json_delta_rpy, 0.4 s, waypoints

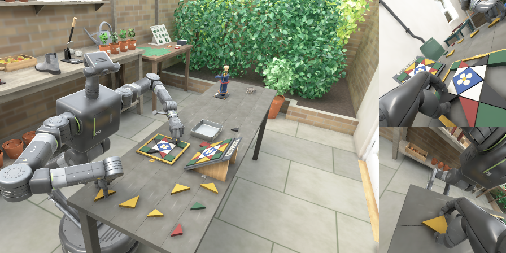R 312 -250 15, 0 0 -100, -90 43 0, 39, tips 15 18 124, 24 72 125, 6 73 125, -10 40 66, -21 39 59. L 392 256 31, 26 -24 -94, -68 64 -35, 22, tips 15 -26 125, 25 -62 126, 6 -64 125, -10 -43 56, -22 -42 51. Base. Camera 960 -853 823, -35 80 -48, 90 43 7

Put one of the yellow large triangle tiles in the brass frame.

{"right": {"position": {"x": -0.1, "y": -0.6, "z": 7.5}, "grip": 0.23, "thumb": {"thumb_x": 1.0, "thumb_y": 15.0, "thumb_z": -3.0}, "index": {"index_x": -1.0, "index_y": -8.0, "index_z": -0.8}, "middle": {"middle_x": -0.3, "middle_y": -8.0, "middle_z": -2.1}, "ring": {"ring_x": 0.1, "ring_y": -0.1, "ring_z": -5.2}, "little": {"little_x": 1.0, "little_y": 1.1, "little_z": -5.2}}, "left": {"position": {"x": 0.6, "y": -1.2, "z": -2.8}, "rotation": {"roll": 0.0, "pitch": 0.0, "yaw": -0.5}, "grip": 0.08, "thumb": {"thumb_x": 0.0, "thumb_y": 1.0, "thumb_z": 0.0}, "index": {"index_x": 0.0, "index_y": 1.0, "index_z": 0.0}, "middle": {"middle_x": 0.0, "middle_y": 1.0, "middle_z": 0.0}, "ring": {"ring_x": -0.1, "ring_y": -0.2, "ring_z": -0.3}, "little": {"little_x": 0.3, "little_y": 0.0, "little_z": 0.0}}, "base": {"forward": 0.1, "left": 0.2, "turn_left": 0.0}}
